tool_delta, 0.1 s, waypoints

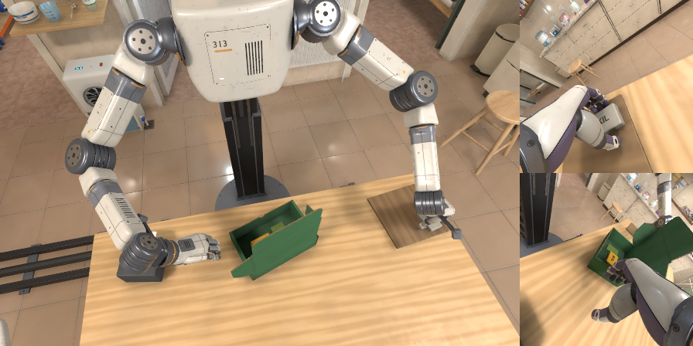R -208 829 286, 0 100 0, 87 0 48, 70, tips 15 4 125, 21 90 125, 4 89 126, -12 90 122, -27 92 108. L 553 938 424, 0 100 0, -91 0 -41, 66, tips 15 -4 125, 21 -85 125, 4 -85 126, -12 -83 121, -28 -83 109. Base. Camera 1762, -3 82 56, 100 4 0

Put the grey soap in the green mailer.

R500500500500500501499t500500500m500500500r500500500l500500500 L500500499500500500494t500498500i500505500m500505500r500505500l500506500 B500500500
